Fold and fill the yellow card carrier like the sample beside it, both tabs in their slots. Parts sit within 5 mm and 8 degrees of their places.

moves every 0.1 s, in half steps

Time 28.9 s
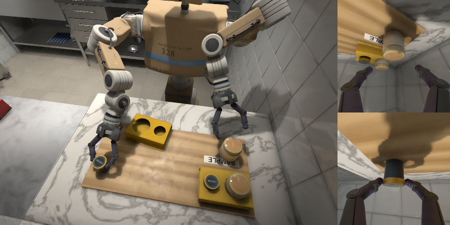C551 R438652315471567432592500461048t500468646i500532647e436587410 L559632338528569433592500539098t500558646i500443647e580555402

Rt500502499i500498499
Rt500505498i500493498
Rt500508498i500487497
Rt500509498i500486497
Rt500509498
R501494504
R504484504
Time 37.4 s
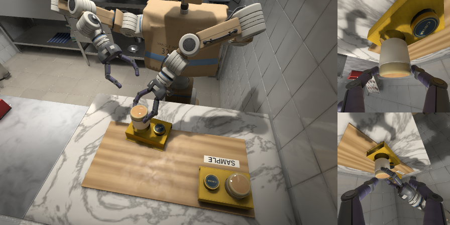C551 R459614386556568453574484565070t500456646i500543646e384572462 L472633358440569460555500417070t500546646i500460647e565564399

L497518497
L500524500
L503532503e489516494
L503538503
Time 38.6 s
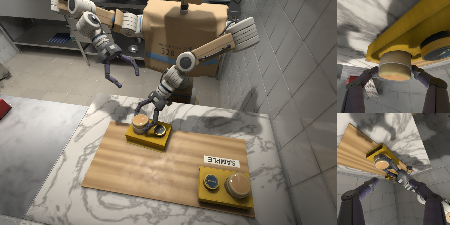C551 R459614386556568453574484565070t500456646i500543646e384572462 L471647358440569460555500417069t500546646i500459647e562573395

L503498497507500499500
L503498494514500500500
L503498494517500501500
L503500494517500501500
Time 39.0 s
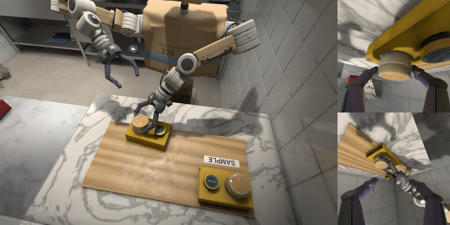C551 R459614386556568453574484565070t500456646i500543646e384572462 L471648356440573467555509417070t500546646i500459647e563574394

L503500497511500500500
L503500500
L503500503501500501500
hold
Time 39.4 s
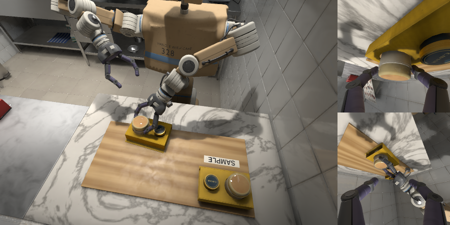C551 R459614386556568453574484565070t500456646i500543646e384572462 L471648356439574470555512418069t500546646i500459647e564575394

hold
Lt500493500i500511499
L501498501t500498500i500504500
L501496501t500501500i500499500
Lt500503500i500497500
Lt500505500i500495500
L503494503t500513500i500485500
L508484506t500508500i500487500
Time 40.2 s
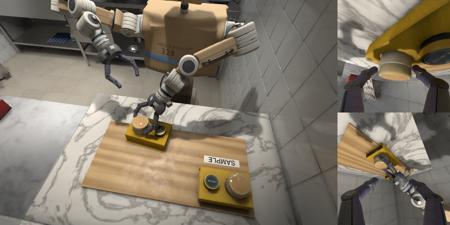C551 R459614386556568453574484565070t500456646i500543646e384572462 L471648356439574470555512418084t500553646i500452647e564575394

L515468508
L524448511t500499500e519464512
L529432514i500499500
L529422517
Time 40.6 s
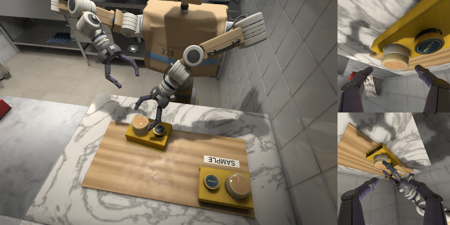C551 R459614386556568453574484565070t500456646i500543646e384573462 L475638358439574470555512418096t500557646i500444647e569568396

L529422517
L529422514
L525428512
L517446509
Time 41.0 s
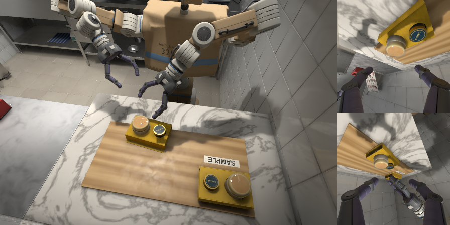C551 R459614386556568453574484565070t500456646i500543646e384573462 L481622361439574470555512418096t500557646i500444647e576559400

L512466507e505482514
L507482504
hold
hold
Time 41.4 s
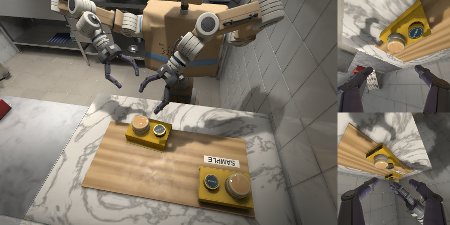C551 R459614386556568453574484565070t500456646i500543646e384573462 L482618361439574470555512418096t500557646i500444647e577556402

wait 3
L501500501
hold
hold
L504496502
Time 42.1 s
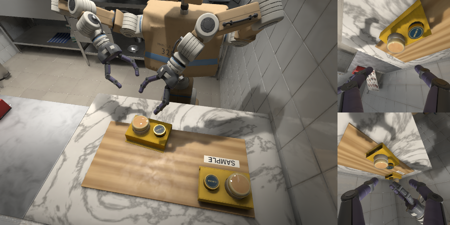C551 R459614386556568453574484565070t500456646i500543646e384573462 L482618361439574470555512418096t500557646i500444647e577556402

hold
hold
hold
hold
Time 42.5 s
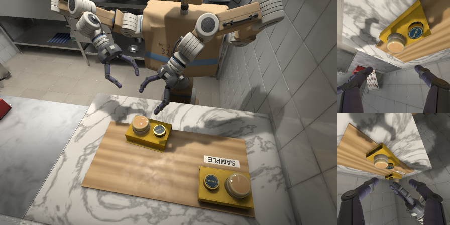C551 R459614386556568453574484565070t500456646i500543646e384573462 L482618361439574470555512418096t500557646i500444647e577556402

hold
hold
hold
hold
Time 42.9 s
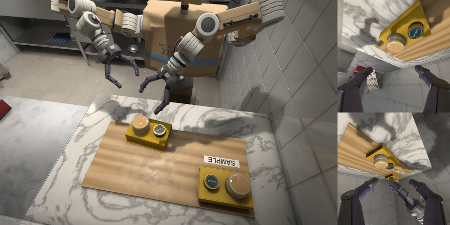C551 R459614386556568453574484565070t500456646i500543646e384573462 L482618361439574470555512418096t500557646i500444647e577556402

done
